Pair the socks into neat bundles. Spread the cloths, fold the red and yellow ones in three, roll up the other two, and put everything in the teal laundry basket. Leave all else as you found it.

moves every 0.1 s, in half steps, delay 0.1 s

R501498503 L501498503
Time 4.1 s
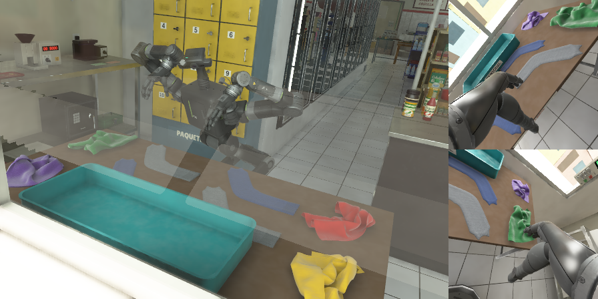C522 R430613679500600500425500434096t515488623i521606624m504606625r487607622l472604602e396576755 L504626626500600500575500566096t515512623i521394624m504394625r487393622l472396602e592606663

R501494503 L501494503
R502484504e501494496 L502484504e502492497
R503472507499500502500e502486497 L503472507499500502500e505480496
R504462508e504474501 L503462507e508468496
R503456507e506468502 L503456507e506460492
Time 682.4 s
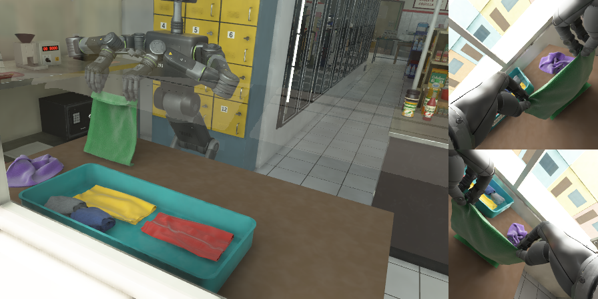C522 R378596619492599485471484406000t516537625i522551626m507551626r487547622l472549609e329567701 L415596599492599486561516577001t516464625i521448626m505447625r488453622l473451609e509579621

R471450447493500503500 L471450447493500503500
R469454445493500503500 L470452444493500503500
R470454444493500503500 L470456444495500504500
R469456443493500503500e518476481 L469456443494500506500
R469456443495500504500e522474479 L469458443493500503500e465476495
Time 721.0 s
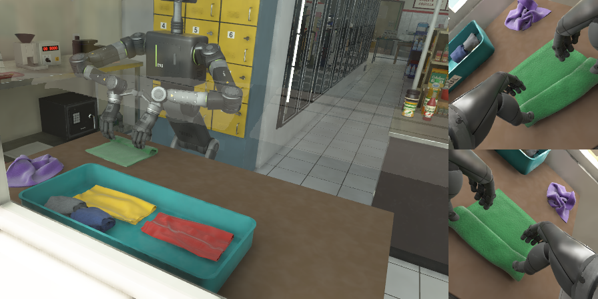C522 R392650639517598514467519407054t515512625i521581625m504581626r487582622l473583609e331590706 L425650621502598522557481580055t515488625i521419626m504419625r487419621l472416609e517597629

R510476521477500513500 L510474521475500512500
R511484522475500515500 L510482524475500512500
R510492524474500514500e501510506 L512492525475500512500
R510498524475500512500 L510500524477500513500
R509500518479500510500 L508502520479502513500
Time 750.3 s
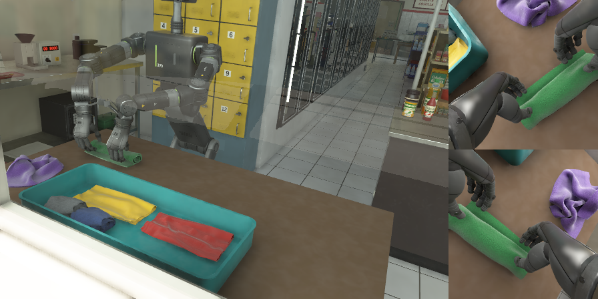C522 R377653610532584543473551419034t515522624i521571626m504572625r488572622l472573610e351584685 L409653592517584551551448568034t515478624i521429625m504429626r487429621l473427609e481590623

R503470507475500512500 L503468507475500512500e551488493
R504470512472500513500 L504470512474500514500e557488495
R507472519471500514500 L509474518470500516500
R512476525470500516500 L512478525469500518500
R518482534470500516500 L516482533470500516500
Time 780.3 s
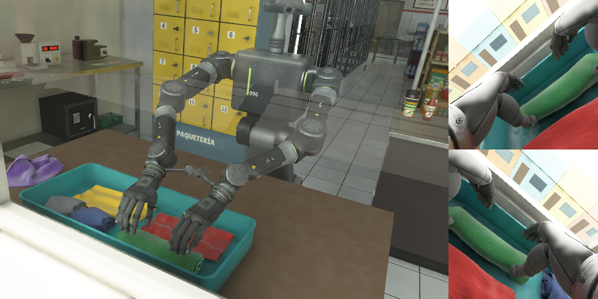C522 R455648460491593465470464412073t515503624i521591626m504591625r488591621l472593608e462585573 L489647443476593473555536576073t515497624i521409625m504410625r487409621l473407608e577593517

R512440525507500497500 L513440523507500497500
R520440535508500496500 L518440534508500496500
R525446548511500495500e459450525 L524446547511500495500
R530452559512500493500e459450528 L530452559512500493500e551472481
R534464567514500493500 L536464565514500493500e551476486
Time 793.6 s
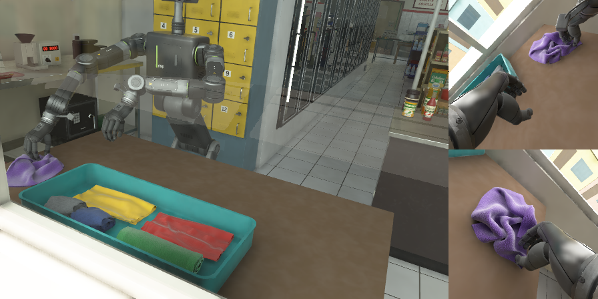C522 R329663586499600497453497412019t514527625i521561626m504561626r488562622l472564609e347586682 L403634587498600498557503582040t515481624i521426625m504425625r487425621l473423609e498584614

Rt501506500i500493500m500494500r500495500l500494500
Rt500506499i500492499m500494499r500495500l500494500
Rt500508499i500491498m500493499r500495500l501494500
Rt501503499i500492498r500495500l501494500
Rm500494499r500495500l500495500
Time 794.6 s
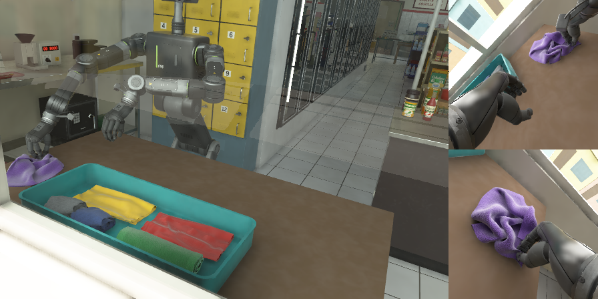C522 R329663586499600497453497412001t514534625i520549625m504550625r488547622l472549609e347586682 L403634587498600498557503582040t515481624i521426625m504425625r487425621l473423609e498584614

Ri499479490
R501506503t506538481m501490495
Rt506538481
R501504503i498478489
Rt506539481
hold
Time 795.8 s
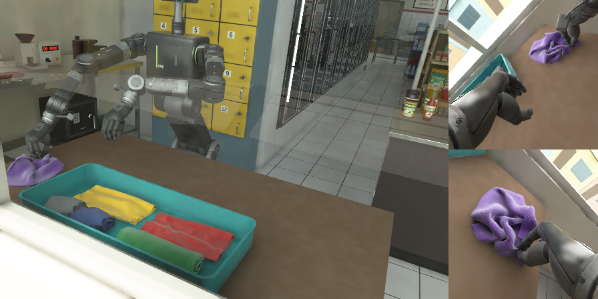C522 R329663586499600497453497412000t515536625i521551626m508550625r488547622l472549609e347586682 L403634587498600498557503582040t515481624i521426625m504425625r487425621l473423609e498584614

R505492513499500502500
R508482520
R509472526
R511466527m497489494
R514468526499500502500
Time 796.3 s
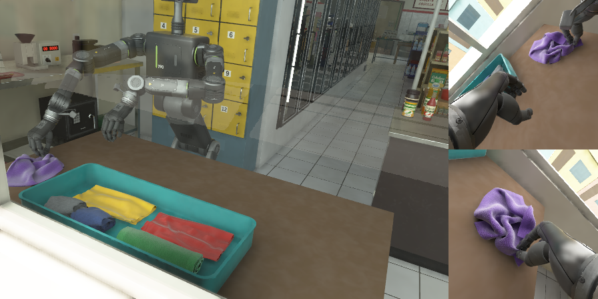C522 R330660589498600496453496412000t515536625i522550626m508550625r488547622l472549609e341582686 L403634587498600498557503582040t515481624i521426625m504425625r487425621l473423609e498584614

R510470524
R508474520
R506480516
R507486512
hold
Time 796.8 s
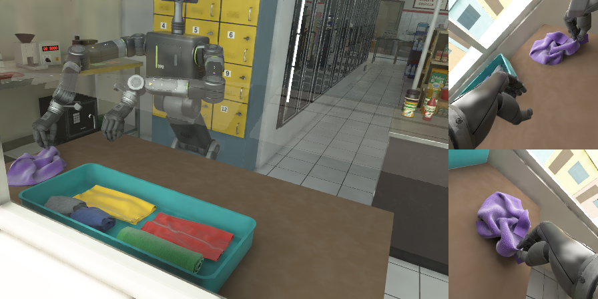C522 R332653594497600496453495412000t514537625i522550626m504549625r488547622l472549609e334577692 L403634587498600498557503582040t515481624i521426625m504425625r487425621l473423609e498584614

hold
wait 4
R502498501
hold
hold
R515494510499498502500 L507498504
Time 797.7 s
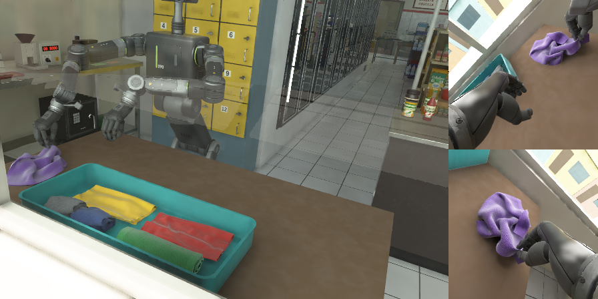C522 R333653595497600496453495412000t514537625i522550626m504549625r488547622l472549609e334577692 L403634587498600498557503582040t515481624i521426625m504425625r487425621l473423609e498584614

R529492517e492490509 L513498506
R543488529500496500500e487486513 L519500511500502500500
R553486536501494498500e484486516 L524500514500504500500
R556486543501494498500e483490522 L524500514
R553488546501494498500e484492520 L522500515500504500500
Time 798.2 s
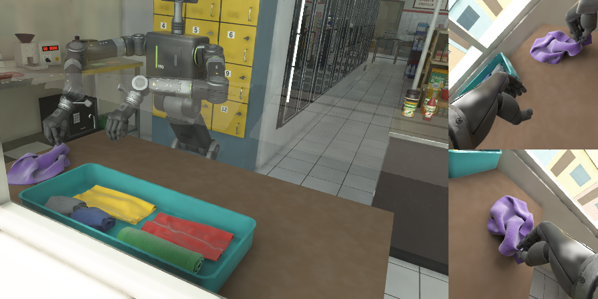C522 R342651601498600496456495410000t514537625i522550626m504549625r488547622l472549609e331575695 L407634589498600498559503581040t515481624i521426625m504425625r487425621l473423609e501584614

R546488546500494500500e484492520 L519500515
R544490549500494500500e484492520 L518502517
R540490551501494498500 L514500515498502499500
R536492553501494498500 L513500513498504499500
R532494556501492498500 L509502516501504498500
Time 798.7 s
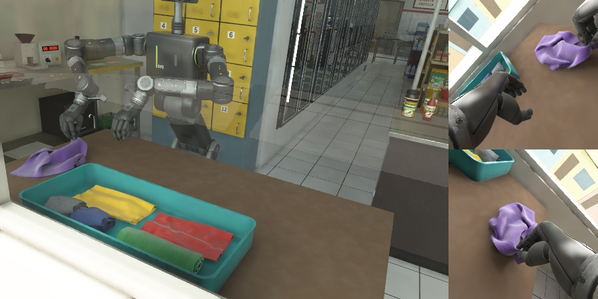C522 R354648613498600496461495408000t514537625i522550626m504549625r488547622l472549609e327573701 L411635593498600497561503579040t515481624i521426625m504425625r487425621l473423609e507584615

R528496558501492498500 L509502516501504498500
R523496559500492500500 L506500516500506500500
R521496562500492500500e482492534 L504500515
R517496564500492500500e481492538 L502500516500504500500
R511496566502492501500 L502502516500506500500
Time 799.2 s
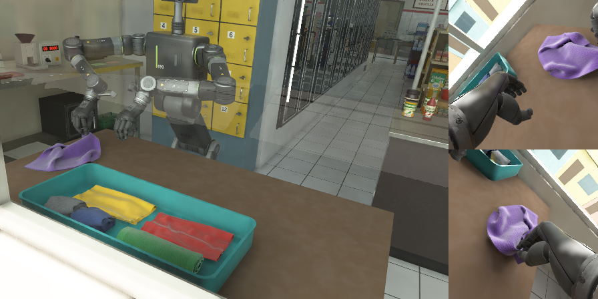C522 R361648628499600495467495406000t514537625i522551626m504549625r488547622l472549609e322573710 L413636596498600498564503577040t515481624i521426625m504425625r487425621l473423609e509585615

R508498563503494499500 L500502514500506500500
R504498555501494498500 L498500513500504500500
R501498542 L498498511
R501498530500496500500 L497500508500502500500
R502498516
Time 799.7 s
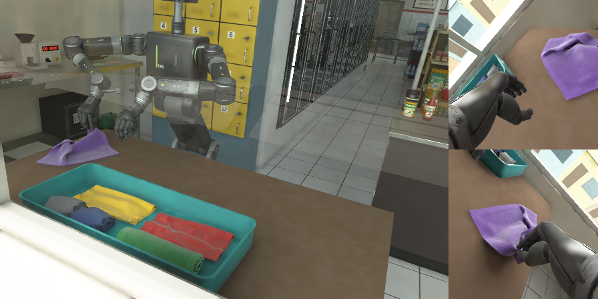C522 R362647642499600496472496404000t514537625i522551626m504549625r488547622l472549609e318572721 L412636599499600498566503575040t515481624i521426625m504425625r487425621l473423609e509585615

R501498506
hold
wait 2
L493500507
L483502515
L470508523500502500500
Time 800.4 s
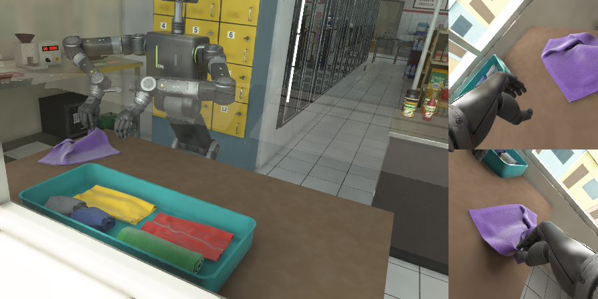C522 R362647643499600496473496404000t514537625i522551626m504549625r488547622l472549609e317572722 L412636600498600498567502574040t515481624i521426625m504425625r487425621l473423609e508585615

L465514527
L461520529500504500500
L462520527
L466522525499502502500e463512501
L469524525499502502500
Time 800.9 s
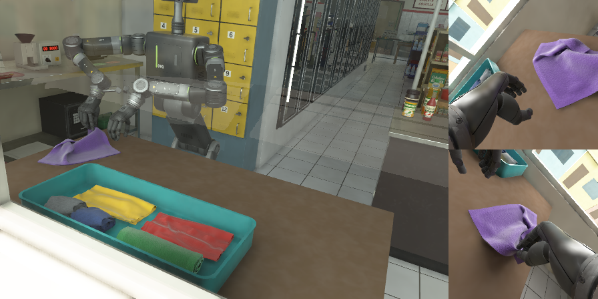C522 R362647643499600496473496404000t514537625i522551626m504549625r488547622l472549609e317572722 L402641606499600498569502573040t515481624i521426625m504425625r487425621l473423609e499589615

L472526524
L473528523500504500500
L477530520
L479530517
L482532517501502503500
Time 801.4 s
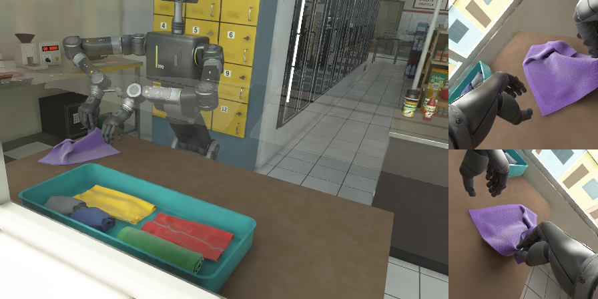C522 R362647643499600496473496404000t514537625i522551626m504549625r488547622l472549609e317572722 L394648612498600498570503571040t515481624i521426625m504425625r487425621l473423609e491594617

L484534516
L488534514500500500500
L490532510
L493526507
L497518505
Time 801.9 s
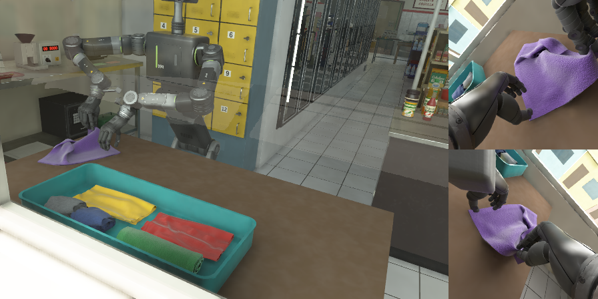C522 R362647643499600496473496404000t514537625i522551626m504549625r488547622l472549609e317572722 L390657615498600498571503571040t515481624i521426625m504425625r487425621l473423609e486599620

L501508503
hold
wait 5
L503498499
hold
hold
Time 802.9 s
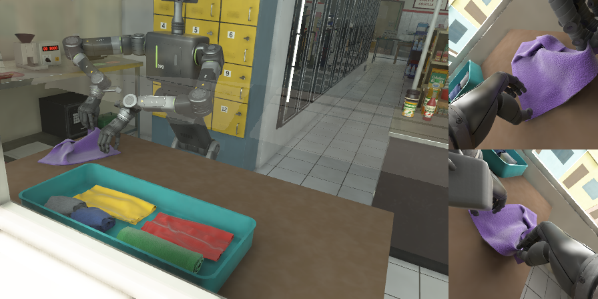C522 R362647643499600496473496404000t514537625i522551626m504549625r488547622l472549609e317572722 L390660616498600498571503571040t515481624i521426625m504425625r487425621l473423609e486601621

hold
L502500501
L502504501e498496499
L502508501
L502508501
L502510501
L502510501
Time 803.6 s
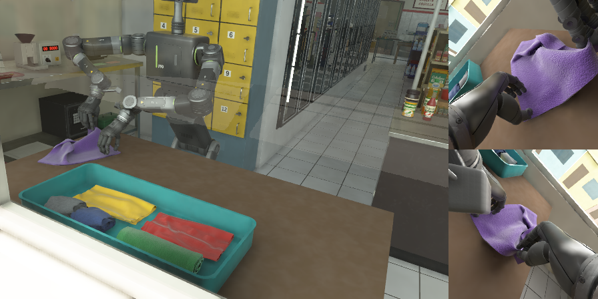C522 R362647643499600496473496404000t514537625i522551626m504549625r488547622l472549609e317572722 L389662616498600498571503571040t515481624i521426625m504425625r487425621l473423609e486601621

L502510501t500497500i500501500m500501500r500505500l500505500
L502498501t501493500i500503500m500502500
Lt501489499i500504500
Li500504500m500503500r500503500l500502500
Lt500493499i500504500m500503500r500503500l500503500
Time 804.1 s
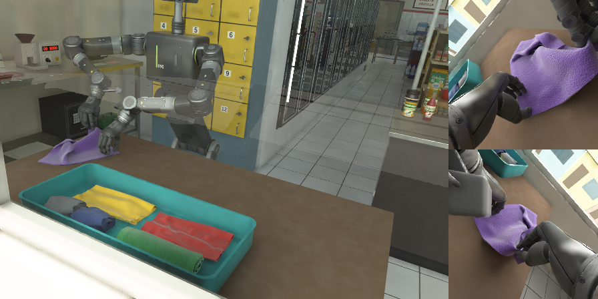C522 R362648643499600496473496404000t514537625i522551626m504549625r488547622l472549609e317572722 L389662616498600498571503571032t515475624i521429625m504427625r487430621l473428609e485601621

Lt500495499i500504499m500504499r500504500l500504500
Lt500496499i500504499l500504500
Lt500498500m500503500r500503500l500503500
Lt500501501i500501501m500501501l500502500
Lt500503502i500499501r500502500
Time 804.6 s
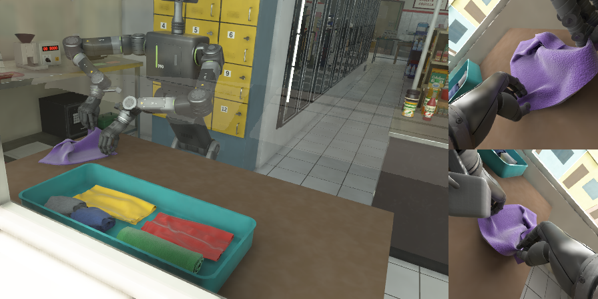C522 R362647643499600496473496404000t514537625i522551626m504549625r488547622l472549609e317572722 L389663616498600498571503571019t516467622i521434624m504432624r487435621l472433609e485602621

Lt500503501m500501500r500502500l500502500
L503500502i500501500r500503500l500503500
L503502502i500501500m500501500
L503504502t500502500
hold
Lt500503501
L502504501i500499500
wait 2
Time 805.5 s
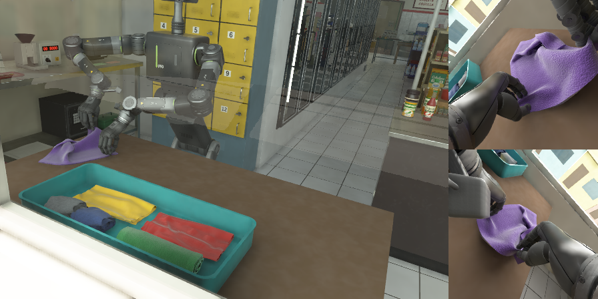C522 R362647643499600496473496404000t514537625i522551626m504549625r488547622l472549609e317572722 L389663616498600498571503571021t515470624i521434625m504434625r487438621l472436609e485602621

Lt500499500i500501500m500501500
Lt501487496i500507498m500504499
Lt503475491i499513496m500507498
Lt504470486i499517494m500509497r500501500l500501500
Lt503479490m500507498r500502500l500502500
L503502502t503480490i500513496m500507498r500502500l500502500
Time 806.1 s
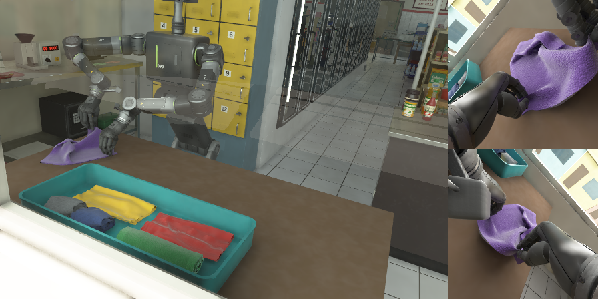C522 R362648643499600496473496404000t514537625i522551626m504549625r488547622l472549609e317572722 L389663616498600498571503571002t516457620i520441623m504440623r487439621l472437609e485602621

Lt503479490i500514496r500502500l500502500
L504504501t503478489i500515495m501507498r500502500l500503500
Li499516494m501508498r500503500
Lt503477488i499517494l500503500
Lr500502500
Lt503476488m500508498r500502500
Lt503475487i499517493m500508497l500501500
Li499518493m500509497r500502500l500501500
hold
